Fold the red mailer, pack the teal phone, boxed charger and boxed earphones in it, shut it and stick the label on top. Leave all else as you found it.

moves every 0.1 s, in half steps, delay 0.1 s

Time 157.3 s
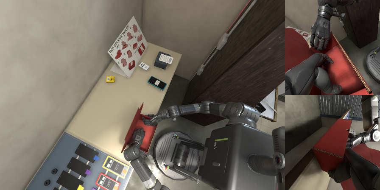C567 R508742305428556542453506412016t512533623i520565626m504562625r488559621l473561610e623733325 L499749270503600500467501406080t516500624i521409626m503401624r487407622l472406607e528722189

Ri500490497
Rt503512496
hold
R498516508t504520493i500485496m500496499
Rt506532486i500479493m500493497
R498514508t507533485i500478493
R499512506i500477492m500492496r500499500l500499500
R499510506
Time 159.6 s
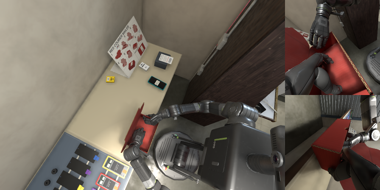C567 R509740306430557542453507412004t516538623i521557625m504557624r488557621l473557610e623732325 L499749270504600501467502406080t516501624i522410626m504402624r487407622l472406607e529723188

R494512501t495519492i500492497m500497499
R494518501t494517493i499493497m500498499
R492524500t494516494i499494498
R491530502t494515494m500498500
R489532504i500495498
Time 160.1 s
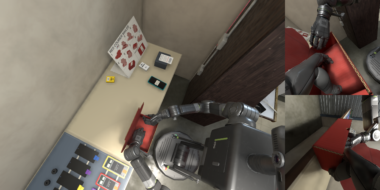C567 R508742306429556542453506412005t512537623i520557624m504557624r488557621l473557610e623732325 L499749270503600500467501406080t516500624i521410626m503401624r487407622l472406607e529723189

R489530504t499514495i500495499m500499500r500498499
R491526504t502514495i500496499
hold
Rt505514495r500499500
R493520503t505514496
Rt506514496
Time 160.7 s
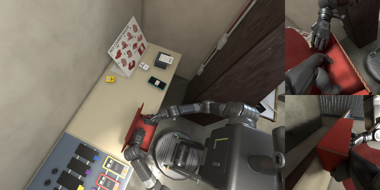C567 R508744307428555542453506412005t508537623i521556625m504557624r488557621l473557610e623732325 L499749270503600500467501406080t516500624i521410626m503401624r487407622l472406607e528723189

Rt507524491i500491497m501496499r501497499 L495524495496498497500t499498501
Rt509533484i499486494m501494497r501496499 L488512499496496497500t499500501i500497500m501503501r500499500l500499499
Rt509533484m500494497 L485492503496494497500t499498501i500498500m501506501r500501500l501500500
Rt510534484i499484494m500492497l500499500 L491464502m500502501
Rr500495498 L506436493t500487500i500506500m499504501r500503500l500501501
Rt511533483i500484493 L519418479t501473498i499514500m500505500
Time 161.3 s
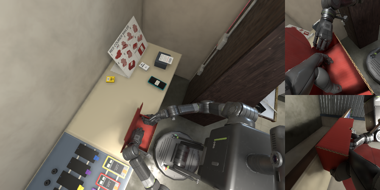C567 R506744307428556542453506412004t508538623i520556625m504557624r488557621l473556610e623733325 L498746270505600499470500405077t515498625i521408626m504405625r487407622l473406607e527722190

R504516501m500492496 L523416460t500502499i500501500m500502500
R504512501 L520422443t500506500i500499500m500505500r500504500l500502501
R504506501e500502492 L505430436504494503500t500510500i500498500m500506500r500505500l500504501e498494459
R504500501 L484442439509482508500t500503500i500500499m500504500r500502500l500502501
R495498505t511533483 L463450443517464516500t500497500i500503500m500503500r500504500l500505500
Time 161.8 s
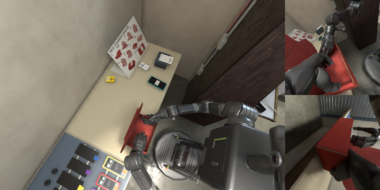C567 R507744307429556542453506412004t509538623i520557625m504557624r488557621l473556610e623733324 L500726258502600502474502403064t515493625i521414626m504413625r487413622l473411609e525719181

R479498512500500498500t510527488i500487495m500493497r501496498 L450458445526444524500i500501500m500501500
R459500522500498498500t510523491i500489496m500494498 L444464445535430528500t501484499i500507500m500504500
R445500527500496500500t510524490r500497499 L440470446539422529500t500499500i500501500m500501500e589544447
R440500530500496500500t510527488i498486495m501493497 L439476450539426520500t500487499i500508500m500505500r500501500e590546472
R448500526500496500500t510530485i498484493m501492496 L443484459535438509500t499506500i500499500m500501500
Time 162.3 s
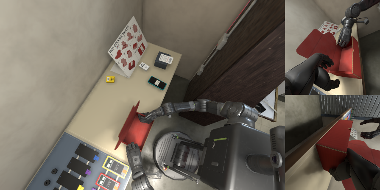C567 R497743311428557541455507411004t511538623i521558625m504558625r488557621l473556610e614730328 L486717246476594522525528407052t515484624i521419626m504416625r487416622l473415609e541727167

R461504520t509527488i499485494m500493496 L441490467534450493500m500501500
R481512510500498500500t510530485i500484493m500492496r501496498 L443494470536458475500
R495516503t510533483i499482492m500491496 L439494469537464459500
L441496471540468445500
L438496475544470438500
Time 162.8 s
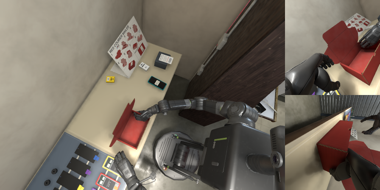C567 R492744314428556540456507410004t510538623i519557625m504557624r488557621l473556610e609728330 L474715239482590539559542431056t515489624i521418625m504417625r487416622l473415609e547730170

Rt512533483i502483493r500497499 L437500479545472430500e467494542
L438502485545476430500e464490544
L440502494545480434500e462488543
L440504506542482444500
L441506518540484453500
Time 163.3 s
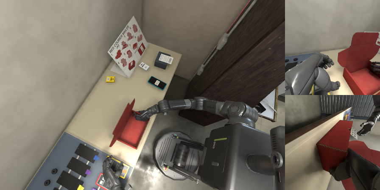C567 R492743314428556540456507410004t511538623i522557625m504557624r488557621l473556610e609728330 L459715236519565573590517460057t515489624i521418625m504417625r487416622l473415609e537728181

L429514538536486463500
L412526561535486469500e456474552
L401534573532486474500e447462546
Ri498482492 L403536574527488479500e444456535
L427528554519490486500e453460521
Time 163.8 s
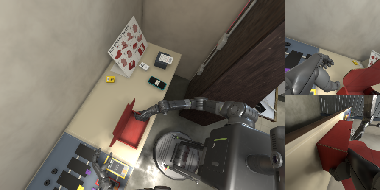C567 R492743314428556540456507410004t511538623i522557625m504557624r488557621l473556610e609728330 L442719248525537589596503472057t515489624i521417625m504417625r487416622l473415609e529723190

L461516529e474478509
hold
Rt511534482i495481491
L500500502
L500500502
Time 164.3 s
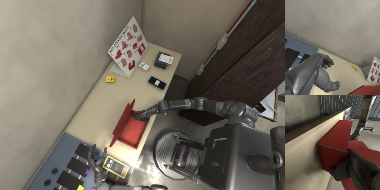C567 R491743314427555540456506410003t514537623i528556625m504556624r488556621l473556610e609728330 L434721253523531592597500475057t515489624i521417625m504417625r487416622l473415609e523718193

Ri492480490
hold
L502498500
L502496500
hold
hold
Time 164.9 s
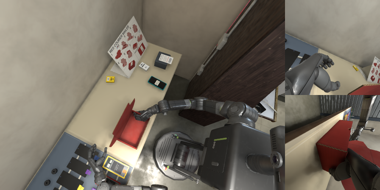C567 R492743314427556540456506410004t513538623i524556625m504556624r488556621l473556610e609728330 L435721253523531592597500475057t515489624i521417625m504417625r487416622l473415609e523718193

hold
L517508526
L532516550e525522499
L542520562e528526492
L537516547e524520483
L537510518500496500500e533526480
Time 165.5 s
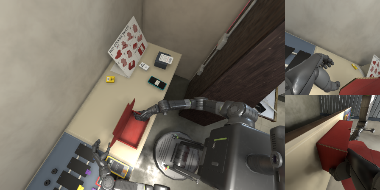C567 R492743314427556540456506410004t513538623i524556625m504556624r488556621l473556610e609728330 L441724263523531592597500475057t515489624i521417625m504417625r487416622l473415609e528722192

L542506493500494500500t500503500i500498500m500498500r500498500l500499501e544532475
L546502477498486500500
Rm501491495 L548494477496480499500t500504500i500498500l500498500
L551482480491480502500
L555472489485486503500t501504500
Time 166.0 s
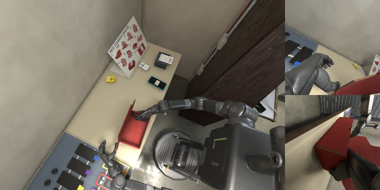C567 R492743314427556539456506410004t512538623i524556625m505557624r488557621l473556610e609728330 L450724259514533593599500486059t514490624i521416625m504415625r487415622l473413609e538729187

L551468509481502504500
L543468529479516502500t501500500i500503500m500502500r500503500l500503500
L528476551485530501500t502497500
L518484561490534500500t503491500i500506500m500504500r500505500l500505500
Rt512535481m500492496 L508494557496530501500t504483497i500511499m500507499
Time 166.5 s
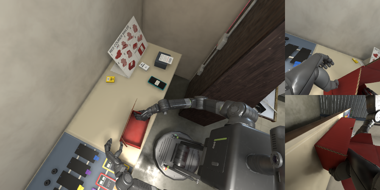C567 R492743314426556538458506410004t513538623i524556625m505556624r488556621l473556610e610728332 L460718263520546587597500478050t512482624i521418625m504417625r487417622l473415609e540730183

L505496546498520502500t504483497i500512499m500508499r500505500l500504500
L503498533500510500500t503484496i500512498m500509499l500503500
L502500527500506500500t501512503i500499501m500501501
L502500521500506500500t500518504m500501501r500503500l500504500
L500502518500506500500t500513504i500497501m500501501l500502500
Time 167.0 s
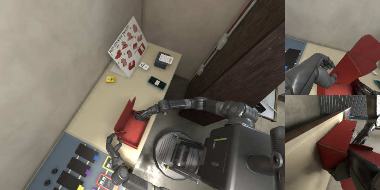C567 R492743314427556540456506410004t514538623i524557625m505556624r488555620l473556610e609728330 L462717271531547583594500465034t514475624i521428625m504425625r487423622l473421609e533726188

L501500515t501499501i500501500m500501500r500508500l500507500
L501500513500504500500t501490499i500505499m500501499r500507500l500507500
L502500511r500506500
L500500510500504500500t501493499m500501500r500503500l500504500
L500500510i500502500m500501500r500502500
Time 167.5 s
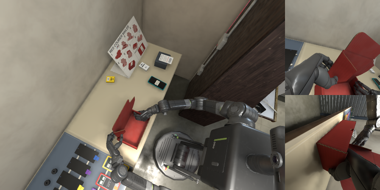C567 R492743314427556540456506410004t514538623i524557625m505556624r488555620l473556610e609728330 L463718273534547582592500462027t514471624i521432625m504427625r487432622l473430609e532725189

L500500508500502500500t501496499
L500500508500502500500i500502500m500502500r500502500l500501500
L500500508500502498500l500501500
Rt510535481 L498500508500502498500t501498500l500501500
L498502508500502500500t501498500i500501500m500501500r500501500l500501500
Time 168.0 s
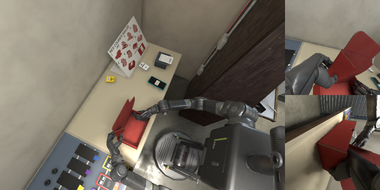C567 R492743314427556540456506410004t514537623i524557625m505556623r488555620l473556610e609728330 L463717275536547581592499460022t514469623i521434625m504429625r487434622l472432609e531724190

L499502506500502500500t501498500l500501500
L499502506500502500500t501498500i500501500m500501500r500501500l500502500
Lt501498500i500501500m500501500r500501500
Lt501498500i500501500m500501500r500501500
Lt501497500i500501500m500501500r500501500l500501500
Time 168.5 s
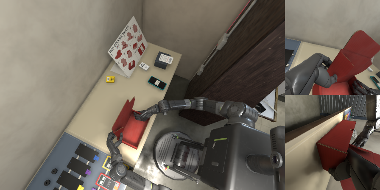C567 R492743314427556540456506410004t514538623i524557625m505556624r488555620l473556610e609728330 L463718275537547580591499459019t514467623i521435625m504431625r487436622l472434609e531724190

Li500501500m500501500r500501500
Rt509535481r501499500 Li500501500m500501500r500501500l500501500
Lt501497499i500502500m500502500r500502500l500501500
L498502502l500501500
L496504499t501497499l500501500
